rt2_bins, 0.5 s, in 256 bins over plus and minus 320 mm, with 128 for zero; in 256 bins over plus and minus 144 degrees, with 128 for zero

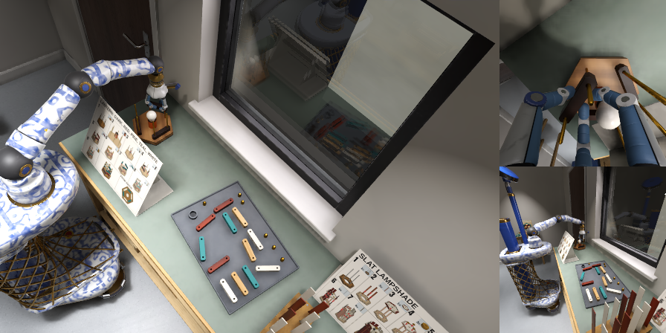R 688 86 110, 0 0 -100, -85 -53 0, 22, tips 0 -22 146, 14 11 144, -15 11 144. Base. Camera 55 -900 1423, 47 30 -83, 71 -69 15

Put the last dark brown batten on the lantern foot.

0 128 128 109 128 128 128 242 128 128 128 128 128 128 128 128 128 128 128 128
